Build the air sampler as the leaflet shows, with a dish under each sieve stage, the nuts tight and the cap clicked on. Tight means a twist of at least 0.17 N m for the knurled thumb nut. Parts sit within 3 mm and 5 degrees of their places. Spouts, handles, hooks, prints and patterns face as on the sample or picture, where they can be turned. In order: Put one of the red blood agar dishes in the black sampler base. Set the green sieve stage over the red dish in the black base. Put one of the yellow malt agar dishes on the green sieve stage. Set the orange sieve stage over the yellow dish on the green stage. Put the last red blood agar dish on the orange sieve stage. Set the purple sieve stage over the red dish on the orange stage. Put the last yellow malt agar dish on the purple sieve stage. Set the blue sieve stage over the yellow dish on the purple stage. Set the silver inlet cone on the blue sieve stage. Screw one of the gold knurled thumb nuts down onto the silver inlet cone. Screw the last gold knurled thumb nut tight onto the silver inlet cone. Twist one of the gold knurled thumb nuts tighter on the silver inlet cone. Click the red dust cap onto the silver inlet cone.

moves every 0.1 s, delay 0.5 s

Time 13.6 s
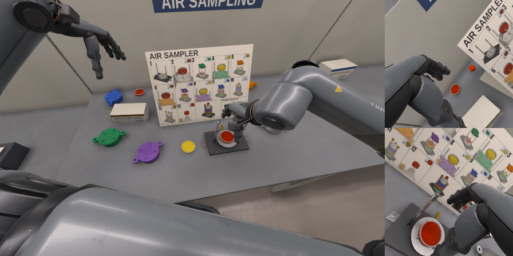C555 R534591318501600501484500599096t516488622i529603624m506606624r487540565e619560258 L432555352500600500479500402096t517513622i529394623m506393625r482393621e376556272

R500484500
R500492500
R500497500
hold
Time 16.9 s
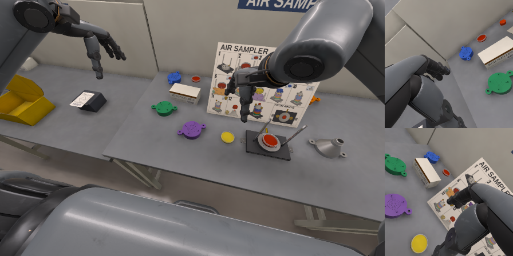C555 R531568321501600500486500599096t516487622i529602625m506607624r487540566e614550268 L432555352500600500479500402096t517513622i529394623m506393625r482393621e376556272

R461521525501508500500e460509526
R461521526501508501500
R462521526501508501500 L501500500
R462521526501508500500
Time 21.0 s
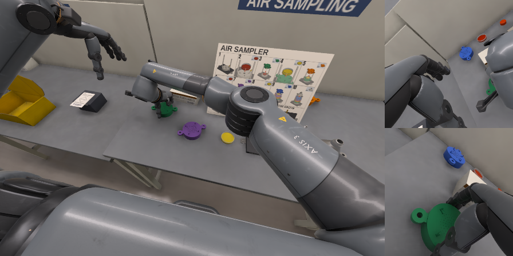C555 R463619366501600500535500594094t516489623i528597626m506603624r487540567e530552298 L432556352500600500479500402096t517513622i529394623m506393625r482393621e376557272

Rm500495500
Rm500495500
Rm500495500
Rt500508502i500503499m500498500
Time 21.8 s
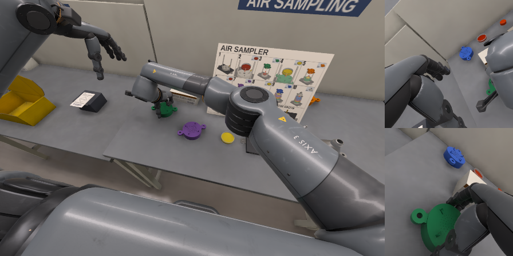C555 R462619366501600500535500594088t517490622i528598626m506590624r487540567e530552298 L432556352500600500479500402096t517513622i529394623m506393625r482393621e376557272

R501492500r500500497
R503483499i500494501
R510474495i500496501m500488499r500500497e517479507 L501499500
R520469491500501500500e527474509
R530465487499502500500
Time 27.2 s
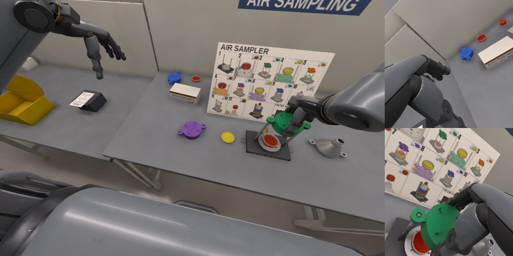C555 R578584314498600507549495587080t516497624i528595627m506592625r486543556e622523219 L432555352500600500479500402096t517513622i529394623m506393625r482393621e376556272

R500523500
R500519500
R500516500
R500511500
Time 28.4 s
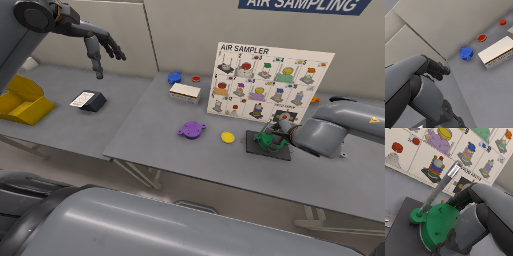C555 R578610314498600507549495587080t516497624i528595627m506592625r486543556e624530228 L432555352500600500479500402096t517513622i529394623m506393625r482393621e376556272

Rt500499500i500503499m500503500
R500498500t500499500m500503500
R500492500t500497499i501507498m500509500r500499504
R500484500t501497499i501511497m500509500r500497506
R500472500i501510497r500497507
R497463500r500499506
R487457502499498500500i500501499r500500504 L500499500
R476457505499495499500i500499500r500500503
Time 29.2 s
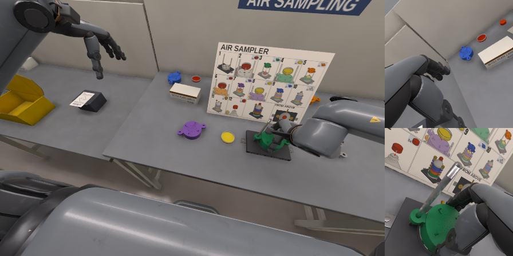C555 R578610314498600507549495587086t516492623i528596627m506595625r486543556e624530228 L432555352500600500479500402096t517513622i529394623m506393625r482393621e376556272

R462468509498492499500e500499532
R452482512497490499500e499504550
R447493513497490499500e494507560
R446501512498490499500 L499501500
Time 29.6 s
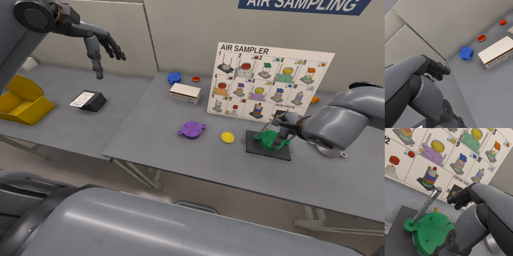C555 R578599314498600507549495587096t517489622i529604624m506603625r487540564e623526224 L432555352500600500479500402096t517513622i529394623m506393625r482393621e376556272

R449512511498490499500
R456524509498492500500
R472535506499495500500 L501499500
R487542502500497500500
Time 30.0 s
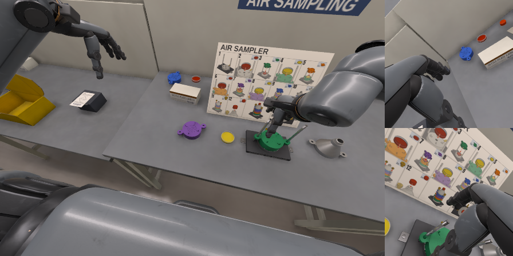C555 R563585317499600504539497592095t517489622i528599626m506604625r487540566e623526237 L432555352500600500479500402096t517513622i529394623m506393625r482393621e376556272

R497540500
R500534499
R500525499500500500500
R500517500
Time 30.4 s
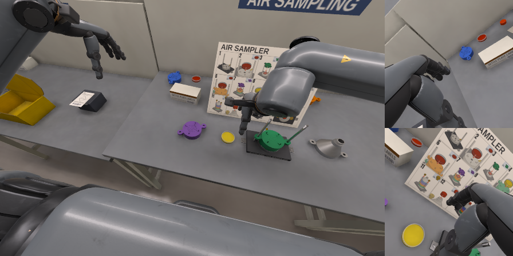C555 R541589322501600500526500597095t517489622i528599626m506604625r487540567e617531262 L432555352500600500479500402096t517513622i529394623m506393625r482393621e377556272

R500508500
R500502500
L500500499
R500500500
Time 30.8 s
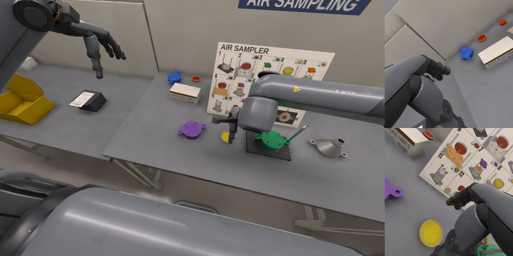C555 R537606323501600500523500597095t517489622i528599626m506604625r487540567e614539268 L432555352500600500479500402096t517513622i529394623m506393625r482393621e376556272

R500501500t500508501i500501499m500498499
R500505500t500510501i500498499m500492499
R500510500i500499499m500490500
R500515500t500505500m500494500
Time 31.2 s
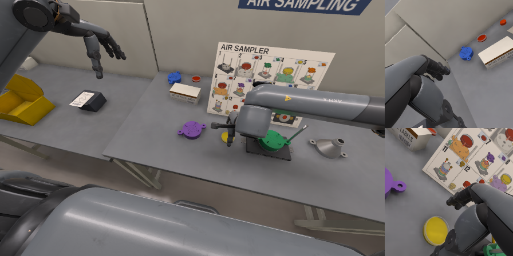C555 R537611323501600500523500597095t517489622i528599626m506604625r487540567e614542269 L432555352500600500479500402096t517513622i529394623m506393625r482393621e376556272

R501517500i500498499m500496500
R501515500i500496500
R500511500m500499500
Ri500498500
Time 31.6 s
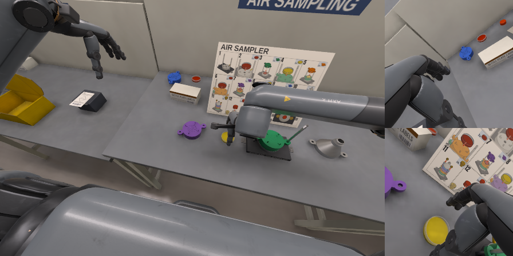C555 R537611323501600500523500597087t517496623i528598626m506601624r487540567e614542269 L432555352500600500479500402096t517513622i529394623m506393625r482393621e376556272

R500501500
hold
hold
Rt500507500i500495500m500495500
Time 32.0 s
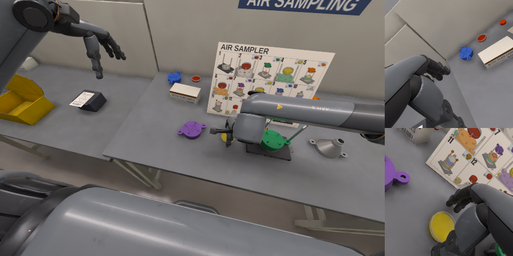C555 R538618323501600500523500597077t517500623i528595625m506593624r487540567e614546270 L432555352500600500479500402096t517513622i529394623m506393625r482393621e376556272

hold
R500500499t500507500i500495500m500495500
Rt500506500i500495500m500495500
Rt500506500i500495500m500495500
Rt499505500i500495500m500495500
Rt499505500i500495500m500495500
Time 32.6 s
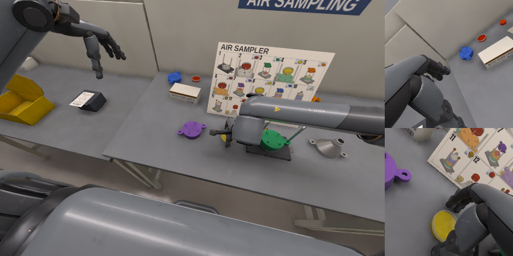C555 R537619323501600500523500597074t517501623i528592625m506593624r487540567e613546270 L432555352500600500479500402096t517513622i529394623m506393625r482393621e376556272

Ri500495500m500495500
Rt500499500i500499500m500495500
Rt501502500i500499500m500499500
Rt501507500i500498500m500499500r500500498
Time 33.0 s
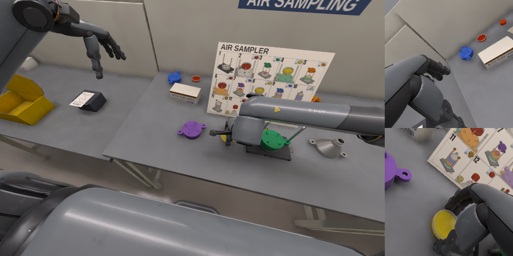C555 R537619323501600500523500597059t517510623i527585625m506586624r487540567e613546270 L432555352500600500479500402096t517513622i529394623m506393625r482393621e376556272

Rt501512499i500496499m500498499r500500497
R501496500m500497499
R501489500t500511499i500494500m500495499r500500497
R500478500m500494499r500500497
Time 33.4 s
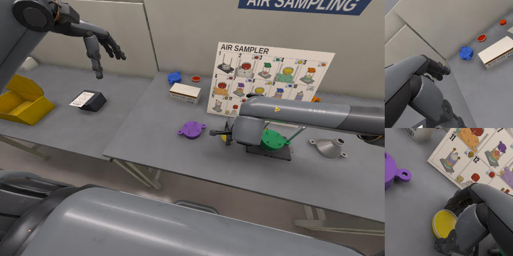C555 R537619323501600500523500597053t516511623i527582625m506581624r487540567e613546270 L432555352500600500479500402096t517513622i529394623m506393625r482393621e376556272

R499468500
R499460500r500500497 L500500500
R500453500
R502449500
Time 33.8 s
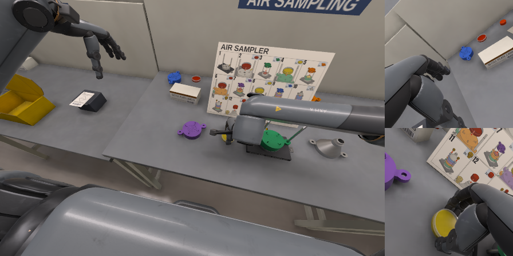C555 R538618323501600500523500597051t517514623i527582624m506582624r487540564e614546270 L432555352500600500479500402096t517513622i529394623m506393625r482393621e376556272

R507448498r500501498
R516452496e509476474
R528458494e514479461
R538467491r500501499e516484449
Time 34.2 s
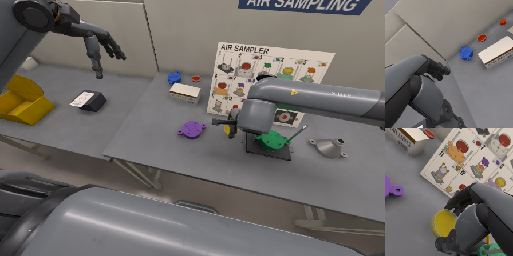C555 R538603323501600500523500597051t516514623i527582625m506581624r487540560e614540268 L432555352500600500479500402096t517513622i529394623m506393625r482393621e376556272

R545478489
R549488489
R551496489r500501499
R548508490
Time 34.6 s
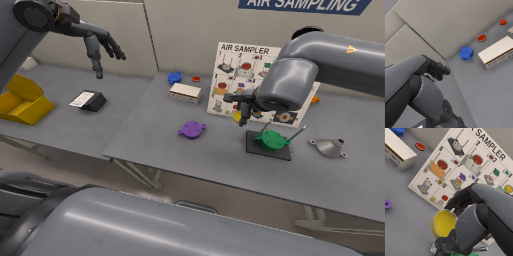C555 R543582322501600500523500597051t516514623i527582625m506581624r487541558e617530260 L432555352500600500479500402096t517513622i529394623m506393625r482393621e377556272

R540524491
R527536494
R514542498
R505540500
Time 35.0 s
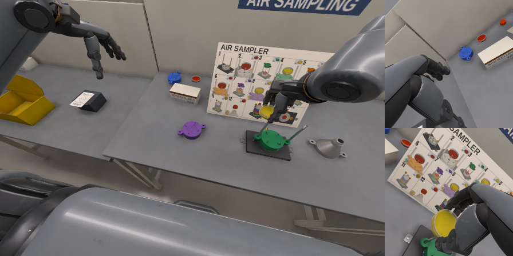C555 R562574317501600500523500597051t516514623i527582625m506581624r487542557e622524236 L432555352500600500479500402096t517513622i529394623m506393625r482393621e376556272

R501534500
R500526499
R499519499
R500512499
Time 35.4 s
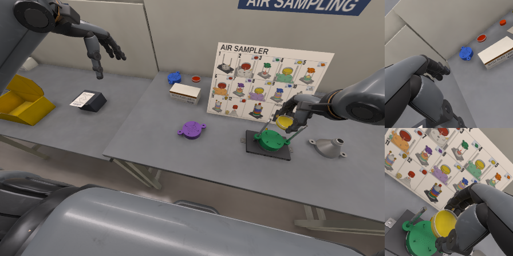C555 R577585314501600500523500597051t516514623i527582625m506581624r486543557e621522217 L432555352500600500479500402096t517513622i529394623m506393625r482393621e376556272

hold
hold
hold
hold
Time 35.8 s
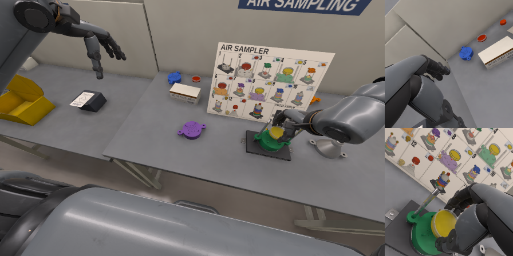C555 R578599314501600500523500597051t516514623i527582625m506581624r486543557e622525219 L432555352500600500479500402096t517513622i529394623m506393625r482393621e376556272

R499502500
R498504499
R499505499
R500505500
R500505500
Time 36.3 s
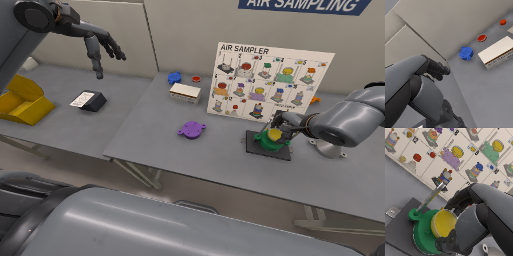C555 R578601313501600500523500597051t516514623i527582625m506581624r486543557e623526221 L432555352500600500479500402096t517513622i529394623m506393625r482393621e376556272

R500505500
R500504500
R500504500
hold
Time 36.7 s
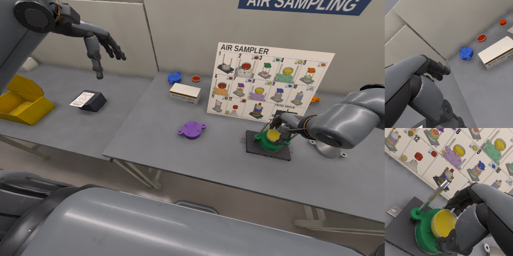C555 R577603313501600500523500597051t516514623i527582625m506581624r486543557e623526221 L432555352500600500479500402096t517513622i529394623m506393625r482393621e376556272

hold
hold
Rt501508500i500495500m500496500
R500499500t500503500i500498500m500499500
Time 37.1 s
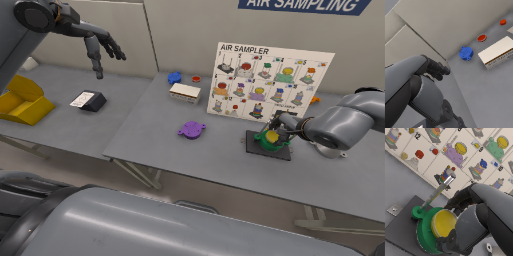C555 R577605313501600500523500597051t516514623i527581625m506581624r486543557e623527222 L432555352500600500479500402096t517513622i529394623m506393625r482393621e376556272

Rt500499500i500501500m500501500
R500500500t500499500i500502500m500501500
Rt500498500i500502500m500502500
R500499500t500498500i500503500m500503500
R500492500t500493500i501505500m500506500r500499502
R500483500t501489500i501510500m500511500r500499505
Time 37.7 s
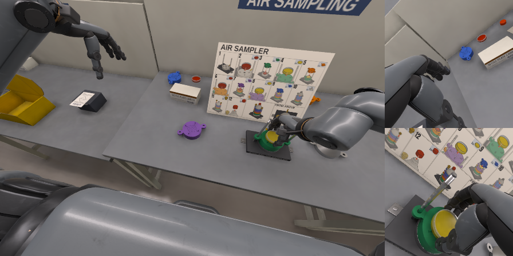C555 R577605313501600500523500597052t516513624i527582625m506582625r486543557e623527222 L432555352500600500479500402096t517513622i529394623m506393625r482393621e376556272

R501472499t501485500i501514500m500515500r500499505
R504463499501501500500t501483499i502517499m500517500r500499505
R515458499503503502500t500486498i501513498m500513500r500499505
R527459498506505503500r500499505
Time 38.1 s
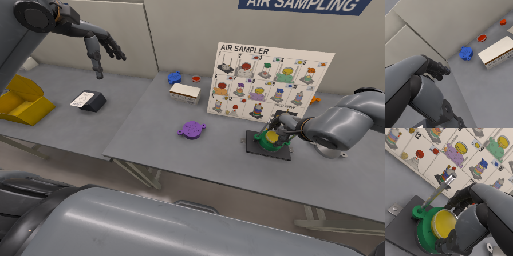C555 R577604313501600500523500597057t516511624i527585625m506584624r486543557e623527222 L432555352500600500479500402096t517513622i529394623m506393625r482393621e376556272

R541469497510508504500e481489455
R551481497512510505500e480493456
R555488497513511505500e480495463
R556492497513511504500
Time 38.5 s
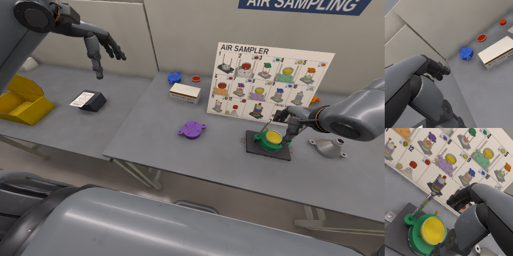C555 R579591313500600501524499597093t517493623i529602624m506602625r487541563e622524217 L432555352500600500479500402096t517513622i529394623m506393625r482393621e376556272

R555493497514510503500
R554492497514509503500
R552492497513509502500
R548493498512508501500
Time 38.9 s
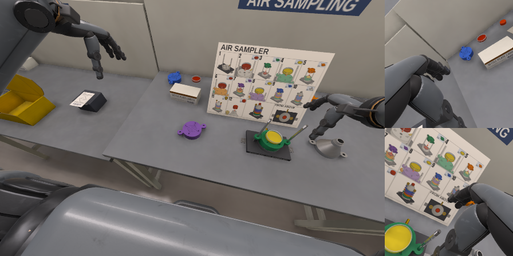C555 R597579313495599517537486592096t516488622i529607623m506607625r487540567e614519200 L432555352500600500479500402096t517513622i529394623m506393625r482393621e376556272

R540495498510507500500e500506495
R533495498508505500500
R524496499506504500500
R516498499505503500500
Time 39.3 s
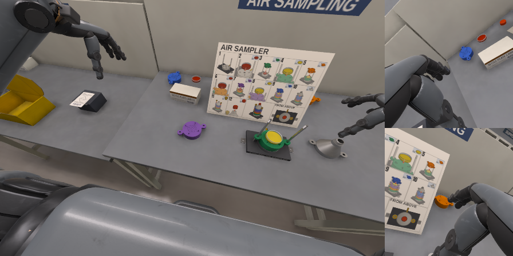C555 R621575312494593537551471581096t516488622i529607623m506607625r487540567e607517189 L432555352500600500479500402096t517513622i529394623m506393625r482393621e376556272

R508499499
hold
hold
hold
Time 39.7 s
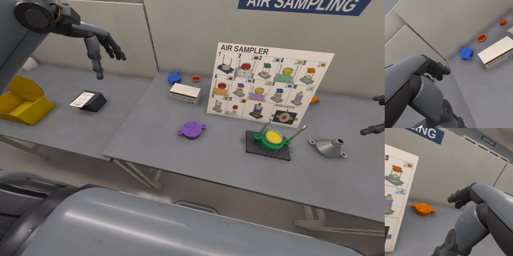C555 R638573312498587550558461571096t516488622i529607623m506607625r487540567e606520187 L432556352500600500479500402096t517513622i529394623m506393625r482393621e376557272

R500500499
hold
R500500500
L500499500
R500497500 L500496500
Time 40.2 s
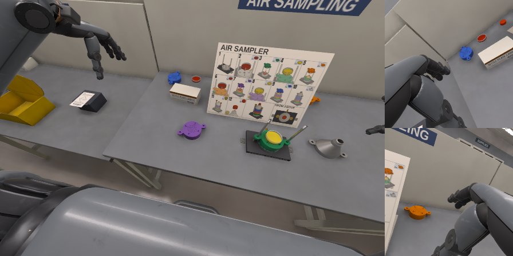C555 R641573312499585553559458569096t516488622i529607623m506607625r487540567e607521187 L432556352500600500479500402096t517513622i529394623m506393625r482393621e376557272

R500491500e499490500 L500491500e500491500
R500483500e500481501 L500484500e500484500
R500478500e500477500 L500478500e500478500
R500474500e499479499 L500474499e500475501
R500476500e499482499 L500476500e500478501
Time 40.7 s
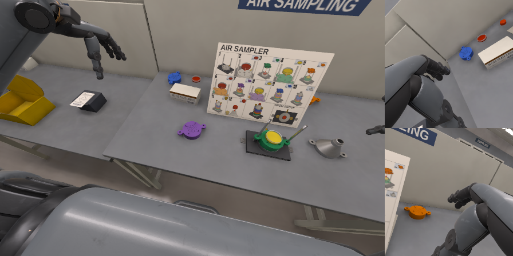C555 R641573312499585553559458569096t516488622i529607623m506607625r487540567e607521187 L432555352500600500479500402096t517513622i529394623m506393625r482393621e376556272

R500481500e500483499 L500481500e500482500
R500482500e500482500 L500482500e500482500
R500482500e500482500 L500482500e500482500
R500483499e500482500 L500483500e500483500
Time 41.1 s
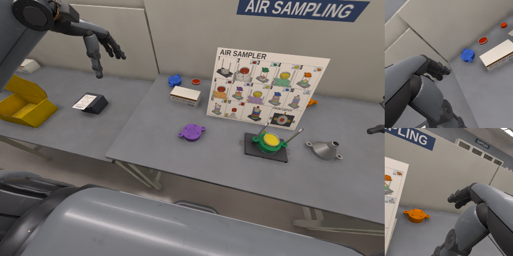C555 R641572312499585553559458569096t516488622i529607623m506607625r487540567e606520186 L432555352500600500479500402096t517513622i529394623m506393625r482393621e376556272

R500483499e500481500 L500483500e500482500
R500482500e500481500 L500482500e500482500
R500481500e500482500 L500481500e500481500
R500481501e501481501 L499481500e500482500
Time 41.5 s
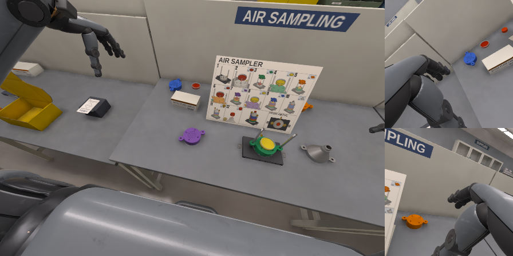C555 R641570312499585553559458569096t516488622i529607623m506607625r487540567e606520186 L432553352500600500479500402096t517513622i529394623m506393625r482393621e376555272

R499480501e501480501 L499480500e500481500
R499483500e501479501 L500483500e500482499
R500488500e501480502 L500488500e500486498
Re501489502
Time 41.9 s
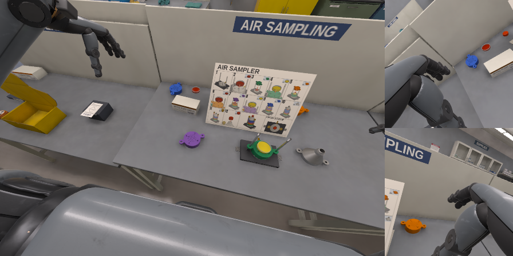C555 R641571312499585553559458569096t516488622i529607623m506607625r487540567e606520186 L432554352500600500479500402096t517513622i529394623m506393625r482393621e376555272

hold
R500500500
L501499500
R500499499
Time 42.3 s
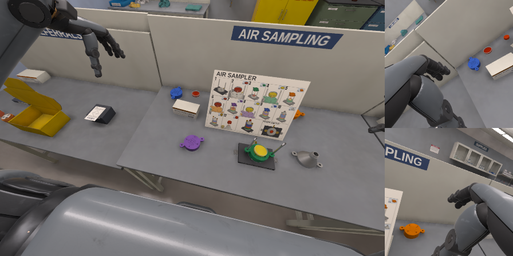C555 R641571312499585553559458569096t516488622i529607623m506607625r487540567e606521186 L432554352500600500479500402096t517513622i529394623m506393625r482393621e376556272

hold
hold
L499499500 B501500499
B509500494
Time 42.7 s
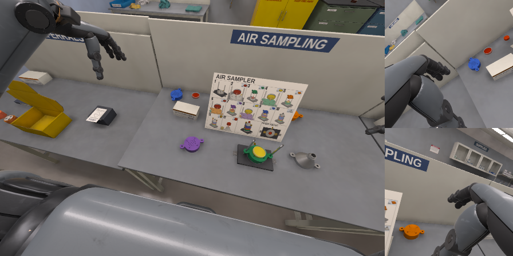C555 R641573312499585553559458569096t516488622i529607623m506607625r487540567e607520187 L432556352500600500479500402096t517513622i529394623m506393625r482393621e376557272

R500500501 B522500486
B536499475
R502503507 L503503508 B547498465
L504503508 B556498461
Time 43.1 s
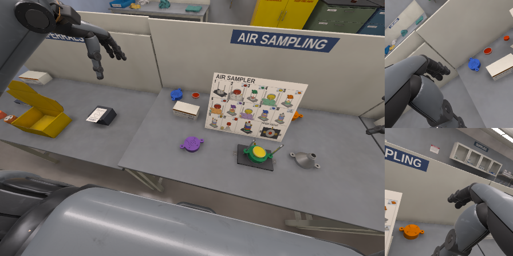C555 R641573312499585553559458569096t516488622i529607623m506607625r487540567e607521187 L432555352500600500479500402096t517513622i529394623m506393625r482393621e376556272

R503502503 B560497462
B559497463
B554498465
B546498473
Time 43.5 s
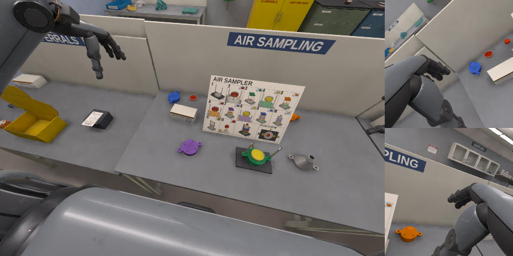C554 R641572312499585553559458568096t516488622i529607623m506607625r487540567e607521189 L432555353500600501479501402096t517513622i529394623m506393625r482393621e377557274

B535499479
B522499487
R498498497 L498498495
hold
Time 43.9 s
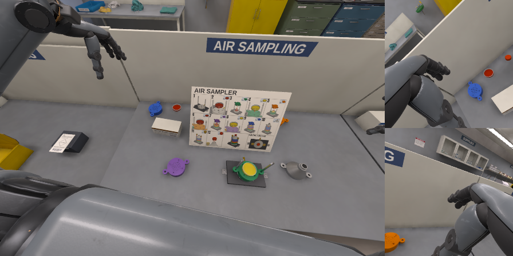C555 R641573311499585553559459569096t516488622i529607623m506607625r487540567e606521185 L432556352500600499479499402096t517513622i529394623m506393625r482393621e376556271

hold
hold
hold
hold
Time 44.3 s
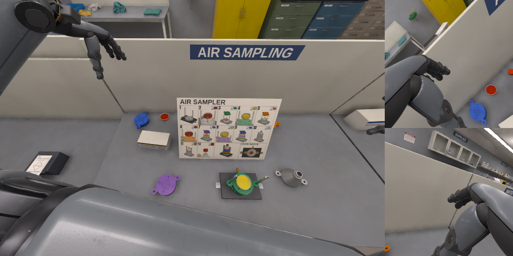C555 R641573311498585552559459569096t516488622i529607623m506607625r487540567e606521185 L432556352500600499479499402096t517513622i529394623m506393625r482393621e376556270

hold
hold
hold
hold
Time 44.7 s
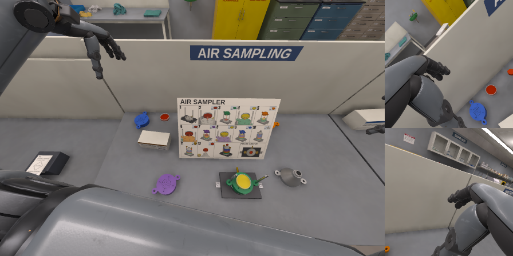C554 R641572312499585553559458569096t516488622i529607623m506607625r487540567e607521188 L432555352500600500479500402096t517513622i529394623m506393625r482393621e377557273

hold
hold
hold
R499499500500500501500
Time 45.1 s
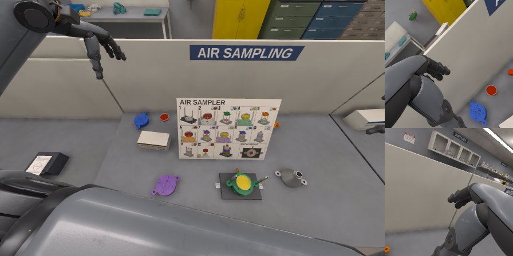C555 R641573312499585553559458569096t516488622i529607623m506607625r487540567e606520186 L432555352500600500479500402096t517513622i529394623m506393625r482393621e376556272

R497498502502501504500
R494497506504503509500
R490495510505504514500
R487493514507505520500
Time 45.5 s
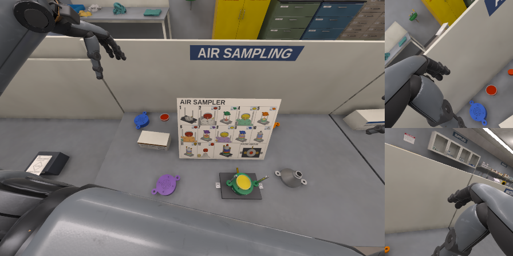C555 R641573312499585553559458569096t516488622i529607623m506607625r487540567e607520187 L432555352500600500479500402096t517513622i529394623m506393625r482393621e376556272

R485490516509507525500e504495509
R484489518510509531500
R483488520510511536500
R483486523511513540500
